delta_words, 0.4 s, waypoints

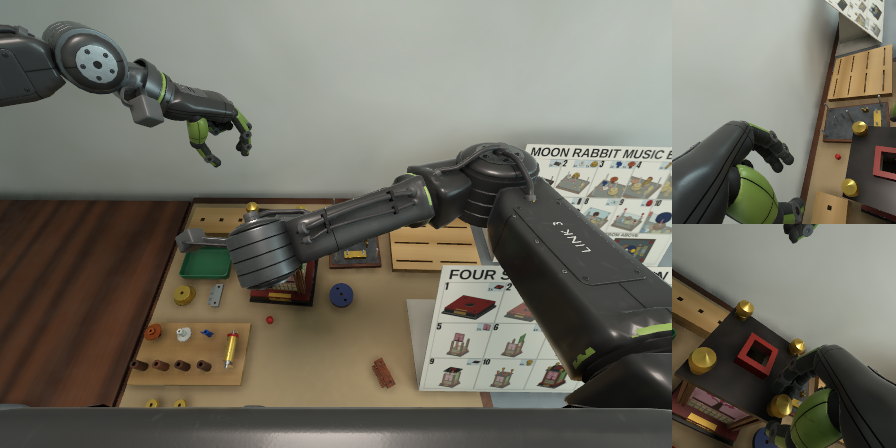R -80 467 259, -1 100 1, 12 0 99, 28, tips 14 23 124, 25 66 126, 6 67 126, -10 42 57, -22 41 51. L -194 358 404, 2 100 1, -77 2 -64, 37, tips 15 -21 124, 24 -73 126, 6 -72 125, -10 -41 66, -21 -39 60. Base. Head 0 55. Camera 681, 0 82 57, 100 0 0

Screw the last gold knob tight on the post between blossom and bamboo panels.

R right 1 ccw 27 open 9t501498500i499506499m500507499r500498505l501498505 L right 0 cw 1t500500500i500500500m499499500r500500500l500500500 B500500500 E499499
